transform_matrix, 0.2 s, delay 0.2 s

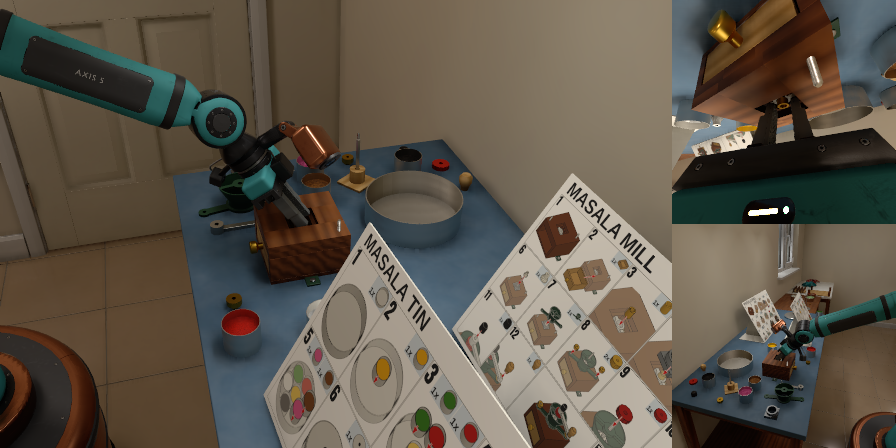R 703 -166 83, 52 -27 -81, 46 89 1, 20. Camera 364 -1056 747, 34 74 -58, 91 -41 1
matrix: -0.718 0.465 0.518 0.703 0.380 0.886 -0.267 -0.166 -0.583 0.005 -0.813 0.083; gripper: 0.020

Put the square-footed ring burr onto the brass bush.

matrix: -0.719 0.457 0.524 0.702 0.373 0.890 -0.264 -0.143 -0.587 0.006 -0.810 0.123
